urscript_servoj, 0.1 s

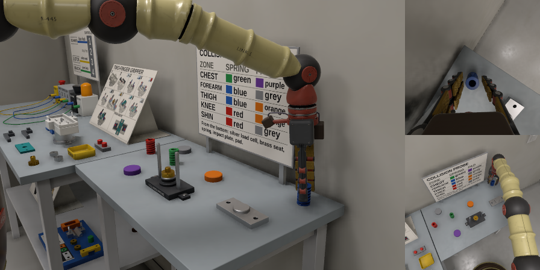R joints 4 76 6 32 -2 62 30, 894 -67 42, 7 -3 -100, -55 -84 -1, 50. Torso joints 327. Camera 467 -797 422, 23 93 -28, 97 -24 -3
servoj([0.0703, 1.3292, 0.0981, 0.5567, -0.0296, 1.0833, 0.5217])
rq_move(159)
set_torso([0.327])

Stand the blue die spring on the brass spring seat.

servoj([0.0694, 1.3360, 0.0933, 0.5494, -0.0302, 1.0900, 0.5226])
rq_move(236)
